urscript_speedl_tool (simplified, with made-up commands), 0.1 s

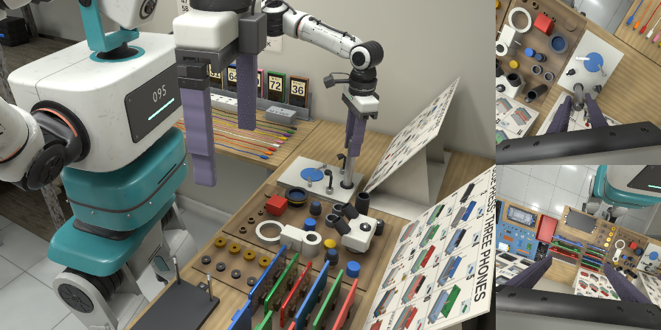R -29 247 420, 0 100 0, 33 0 94, 128. L 280 556 917, 0 100 0, -13 0 99, 34. Base. Camera 1503, -1 55 83, 100 2 0

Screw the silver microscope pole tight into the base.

right: speedl(in_tool([0.000, 0.000, 0.000, 0.00, 0.00, 0.00]), a=5)
right: rq_move(0)
left: speedl(in_tool([0.000, 0.000, 0.000, 0.00, 0.00, 0.00]), a=5)
left: rq_move(232)
set_base([0.000, 0.000, 0.00])
